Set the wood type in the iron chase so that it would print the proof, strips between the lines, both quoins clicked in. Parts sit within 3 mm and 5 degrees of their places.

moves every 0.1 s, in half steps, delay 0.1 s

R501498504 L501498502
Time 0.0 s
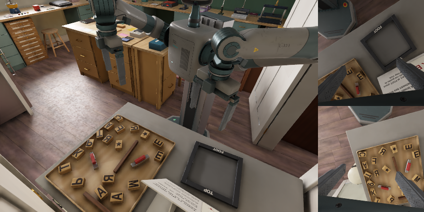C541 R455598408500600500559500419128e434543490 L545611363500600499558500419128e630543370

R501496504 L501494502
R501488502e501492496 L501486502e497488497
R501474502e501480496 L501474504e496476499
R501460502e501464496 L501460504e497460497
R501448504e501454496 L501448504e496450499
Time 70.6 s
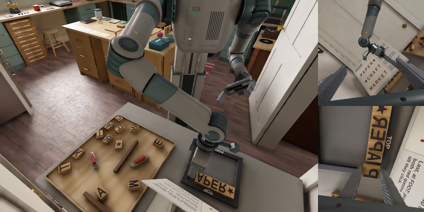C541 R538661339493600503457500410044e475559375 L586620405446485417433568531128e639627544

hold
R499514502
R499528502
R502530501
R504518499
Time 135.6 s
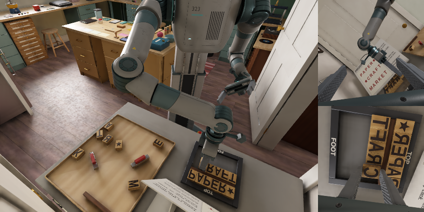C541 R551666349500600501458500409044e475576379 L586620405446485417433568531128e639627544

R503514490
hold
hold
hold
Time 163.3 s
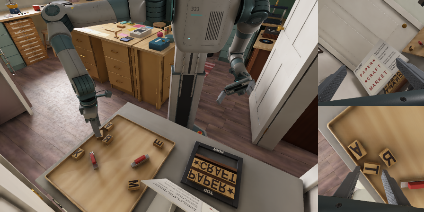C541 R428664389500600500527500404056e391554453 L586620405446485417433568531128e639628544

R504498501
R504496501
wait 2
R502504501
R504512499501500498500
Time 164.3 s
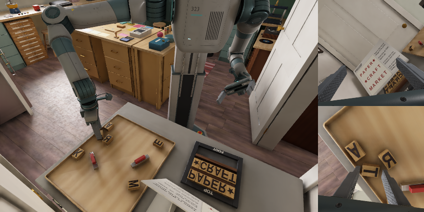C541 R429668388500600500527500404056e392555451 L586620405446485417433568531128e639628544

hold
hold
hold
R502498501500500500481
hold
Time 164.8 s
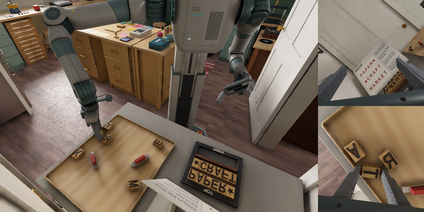C541 R428669388500600500527500404056e392556450 L586620405446485417433568531128e639627544

hold
hold
R501488502
R501470502
R513452499500502500490
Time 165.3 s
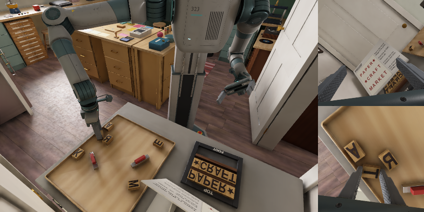C541 R428669388501600500527500404044e392556450 L586620405446485417433568531128e639628544

R532438496500504500500e498480501
R565436488500508500500e503482480
R601440479499514502500
R633454474501518502500
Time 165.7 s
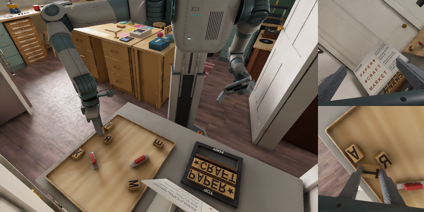C541 R433661387501600500525499403044e392553451 L586620405446485417433568531128e639627544

R653470469500522500500
R664484467500522500500
R666492468500524500500e566526371
R668496468500524500500e577524365
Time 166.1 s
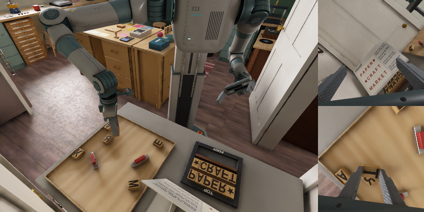C541 R455655383500600500514500401044e398555435 L586620404446485417433568531128e639627544

R668496466501524498500e589526367
R670496467499524498500e599526371
R670498467499524498500
R670498467498524499500
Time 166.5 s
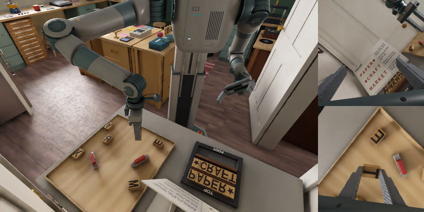C541 R483655377500600500500500400044e412560413 L586620404446485417433568531128e639627544

R668498466500524500500
R668496466500522500500
R668496468500522500500e641526407
R668498468498524499500e646524417
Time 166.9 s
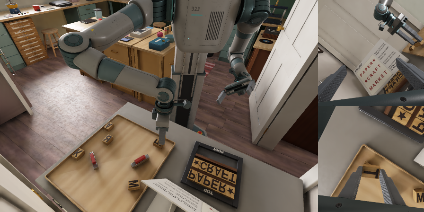C541 R510655371500600501487501401044e432565394 L586620404446485417433568531128e639627544

R668502468498524499500e650524428
R668510466498524499500e653528439
R668516466499524498500
R664520467499522498500
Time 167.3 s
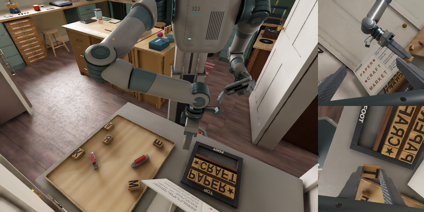C541 R537656366499600501474501404044e457569382 L586620405446485417433568531128e639627544

R660522468498522499500
R640520473496520499500
R610516478496516499500
R570510486
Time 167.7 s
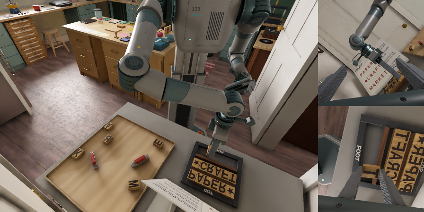C541 R564659360499600501461501408044e483574377 L586620404446485417433567531128e639627544

R535506493
R513502499499502498500
hold
hold
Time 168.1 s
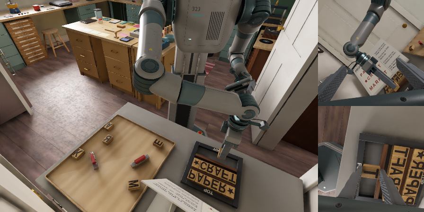C541 R573661359500600500458500409044e492576376 L586620405446485417433567531128e639627544

hold
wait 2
R496498501
R493498502
hold
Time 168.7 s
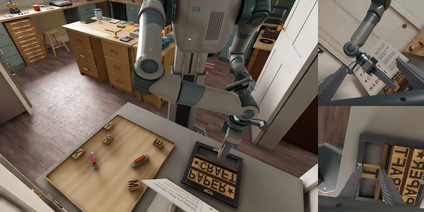C541 R573661359500600500457500410044e492576377 L586620405446485417433567531128e639627544

hold
hold
hold
R499520502
R499540502499500502500
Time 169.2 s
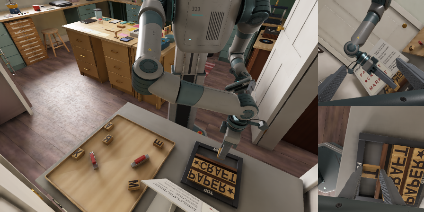C541 R573661359500600500457500410044e491576377 L586620405446485417433568531128e639627544

R499548502
R498538499
R496522493
R491510487
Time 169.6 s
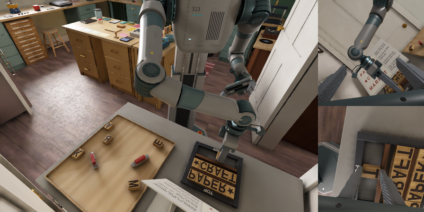C541 R573668358499600500457500410044e493580378 L586620404446485417433567531128e639627544

R489502480
R487500480
R490500485
R492500490
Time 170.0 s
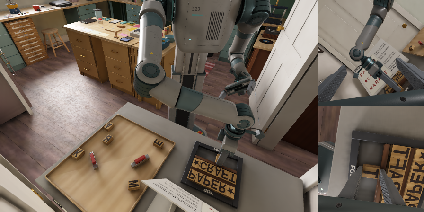C541 R571669355499600500457500410044e492580378 L586620405446485417433568531128e639627544

hold
hold
hold
R498498499500500500510
R499498502500500500505
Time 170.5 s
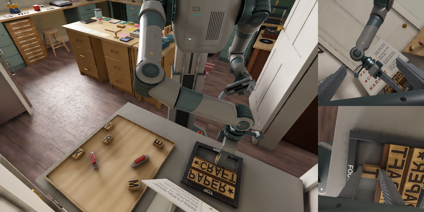C541 R571669355500600500457500410044e492580378 L586620405446485417433567531128e639627544

R499498502
hold
hold
hold
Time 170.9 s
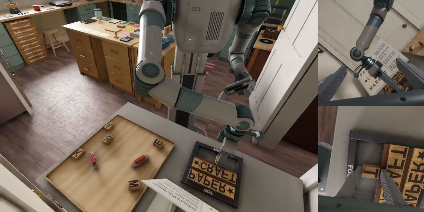C541 R571669354500600500457500410049e492580378 L586620404446485417433567531128e639627544

R499494502
R499488502
R499480502
R498472501
